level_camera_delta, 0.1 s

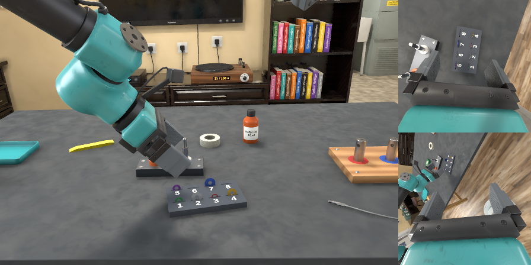R 91 10 124, 10 74 67, 63 47 -62, 94. L -51 249 523, 66 74 14, 17 3 -98, 94. Camera 1155, -1 38 93, 100 3 0

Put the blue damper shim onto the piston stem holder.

R500500500500500500500 L527519497497501495500
